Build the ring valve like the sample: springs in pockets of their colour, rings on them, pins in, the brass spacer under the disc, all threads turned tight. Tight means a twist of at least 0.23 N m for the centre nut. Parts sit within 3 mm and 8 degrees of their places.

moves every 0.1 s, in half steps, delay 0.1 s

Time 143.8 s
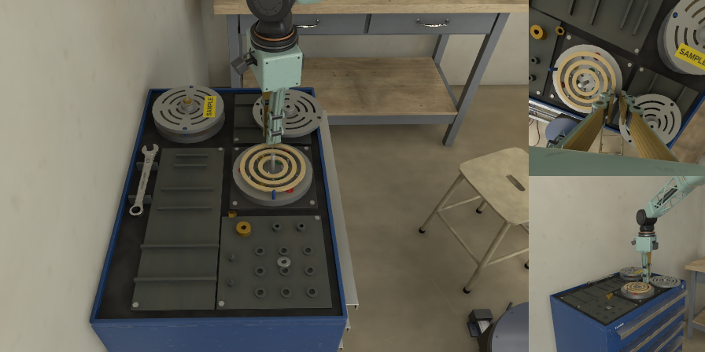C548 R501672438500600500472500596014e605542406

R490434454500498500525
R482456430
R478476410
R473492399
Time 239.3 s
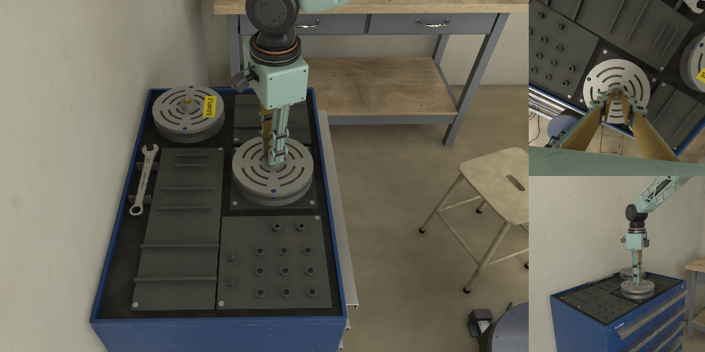C548 R501667417500600500456500590023e607535394

R500500500500416500500
R500500500500418500500
R500500500500418500500
R502498499500418500500
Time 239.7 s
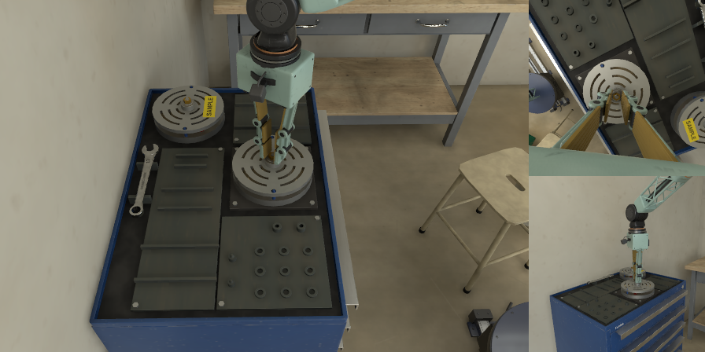C548 R501667417500600500412500548023e607535394

R500500500500416500500
R500502500500416500500
R500500500500420500500
R500500500500424500500
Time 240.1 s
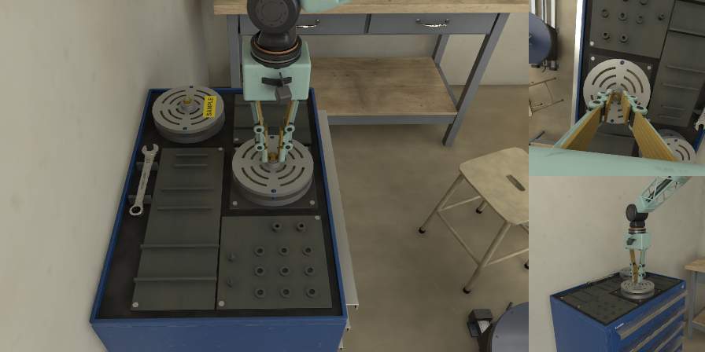C548 R501667417500600500401500489023e607535394

R500500500500442500485
R500500500500470500500
hold
hold
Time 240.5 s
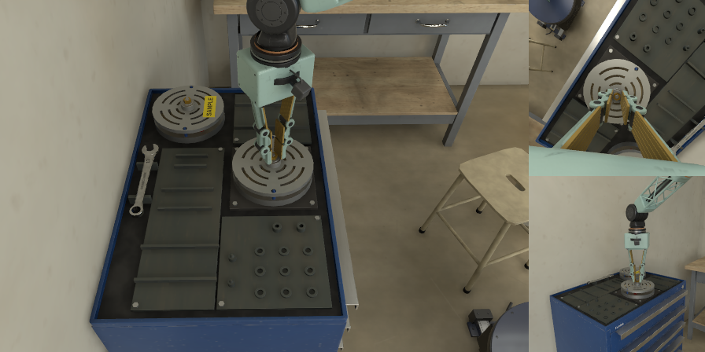C548 R501667417500600500414500449017e607535394

hold
hold
hold
hold
R500500500500528500500
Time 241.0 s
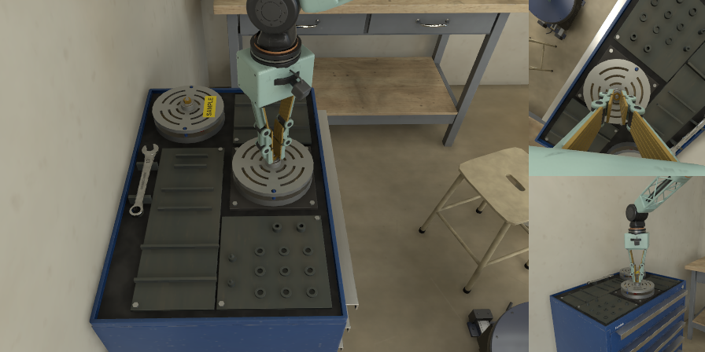C548 R501667417500600500414500449016e607535394

R500500500500556500500
R500500500500574500500
R500500500500582500500
R500500500500584500500
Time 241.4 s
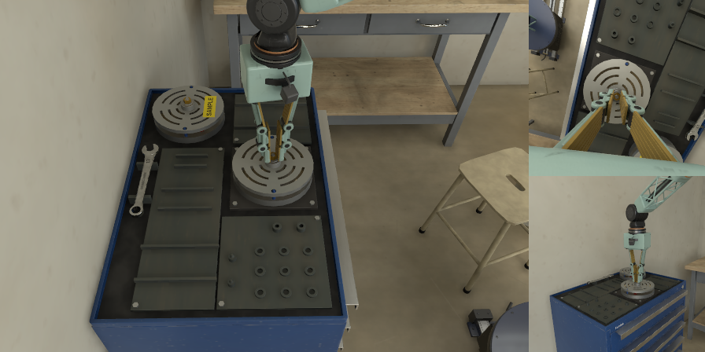C548 R501667417500600500401500489016e607535394

R500500500500584500500
R500500500500584500500
R500500500500586500500
R500500500500586500500
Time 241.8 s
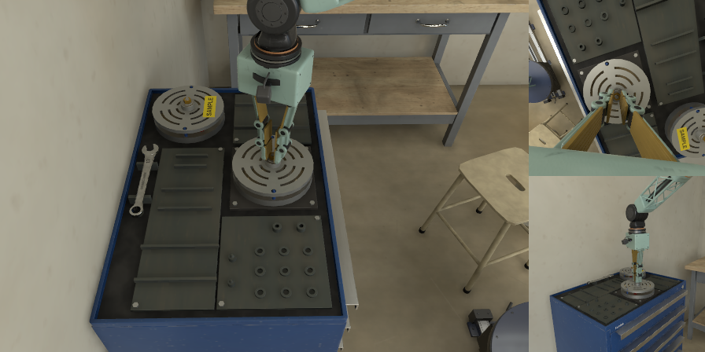C548 R501667417500600500413500548016e607535394

R500500500500584500500
R500500500500584500500
R500500500500584500500
R500500500500584500500
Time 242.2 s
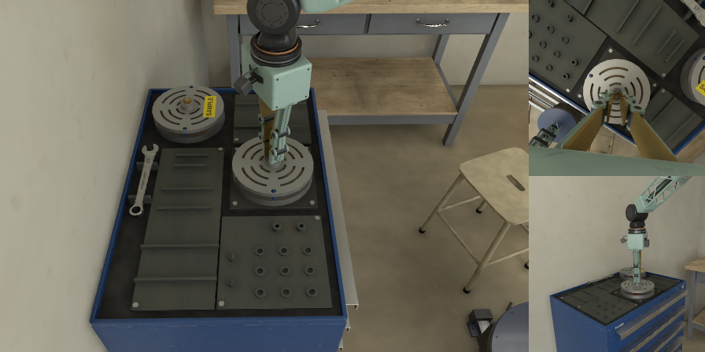C548 R501667417500600500458500591016e607535394

R500500500500584500500
R500500500500586500500
R500500500500586500500
R500500500500584500500
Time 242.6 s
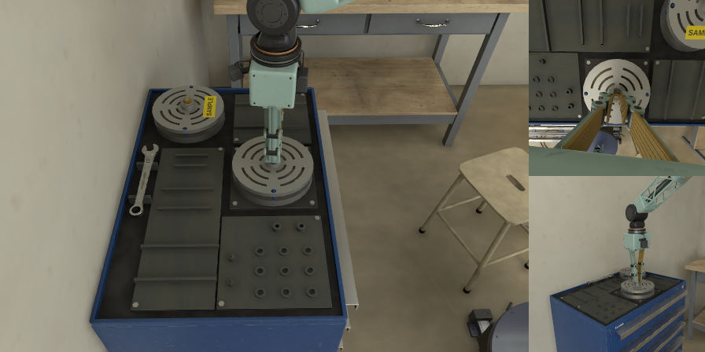C548 R501667417500600500519500598016e607535394

R500500500500584500500
R500500500500584500500
R500500500500584500500
R500500500500584500500
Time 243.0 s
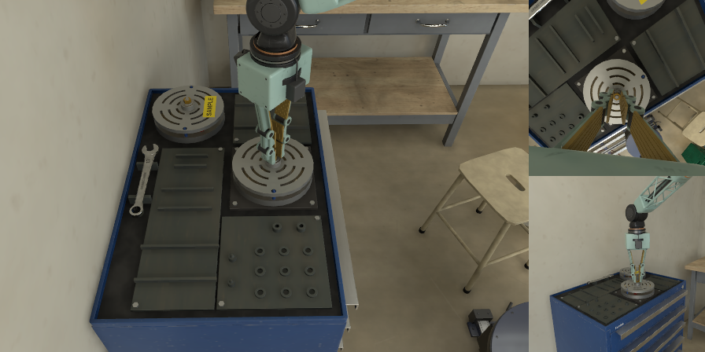C548 R501667417500600500572500569016e607535394

R500500500500584500500
R500500500500584500500
R500500500500582500500
R500500500498576501500
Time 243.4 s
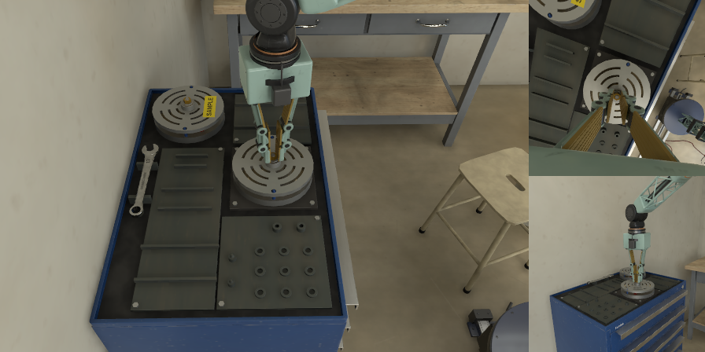C548 R501667417500600500599500515016e607535394

R500500500498558501500
R500500500500532500500
hold
hold
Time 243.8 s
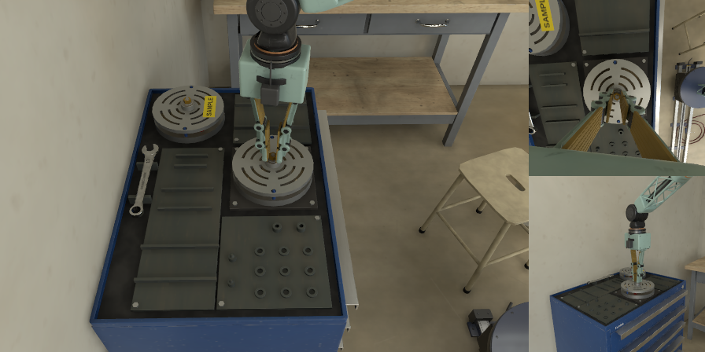C548 R501667417500600500598500482017e607535395

R500500500500502500511
hold
hold
hold
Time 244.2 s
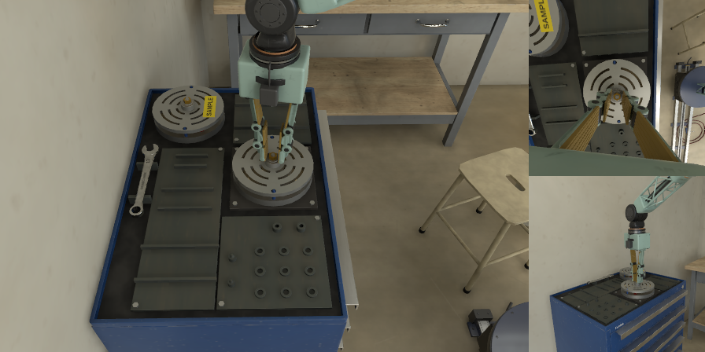C548 R501667417501600500598499481028e607535394

R500498500
R500484500
R500464500500500500540
R500442500500500500540
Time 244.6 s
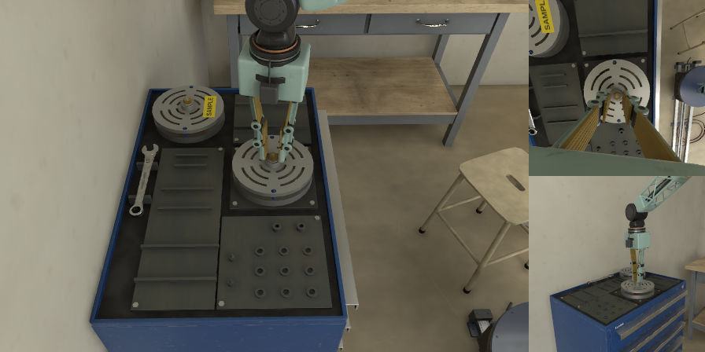C548 R501665417501600500598500481028e607535394

R502430499500500500540
R508418499500500500540
R516412498500500500540
R534418493500500500536
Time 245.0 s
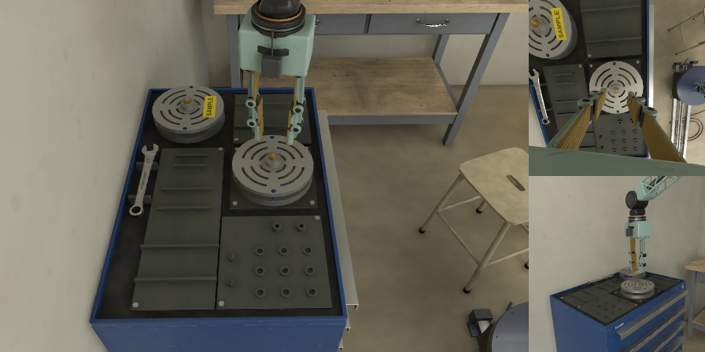C548 R502650417500600500598500481061e612529393

R550430490
R552446489
R540464492
R524484495
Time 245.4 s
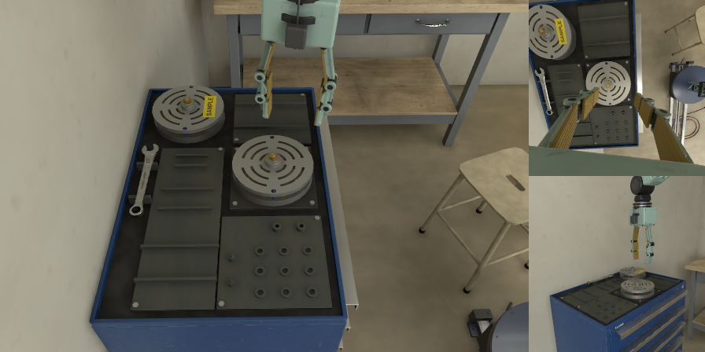C548 R512636415499600501598502481090e622517391

hold
R500500500
hold
hold
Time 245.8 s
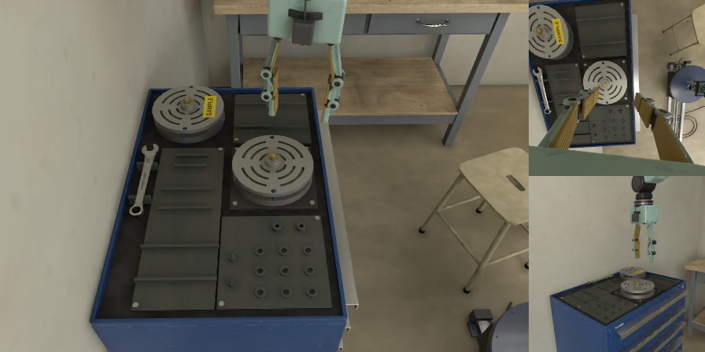C548 R514635415500600500598500481090e625515391

hold
hold
hold
hold
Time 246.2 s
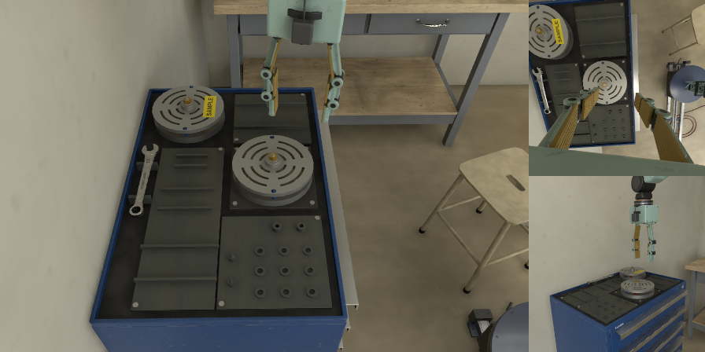C548 R514635415500600500598500481090e624515391

hold
hold
hold
hold
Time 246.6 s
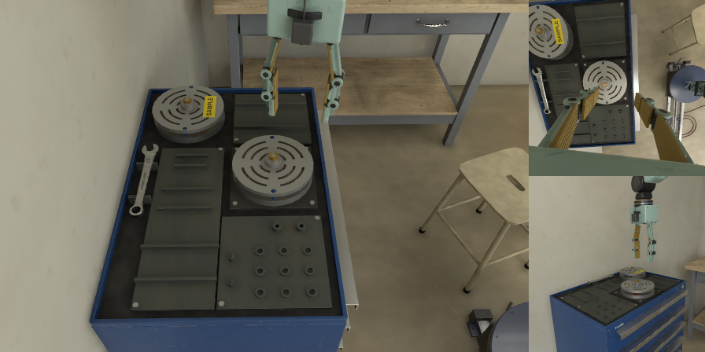C548 R514635415500600500598500481090e624515391

hold
hold
hold
hold
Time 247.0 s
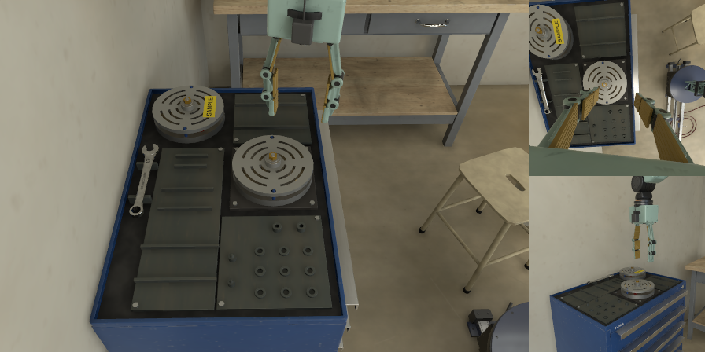C548 R514635415500600500598500481090e624515391

done
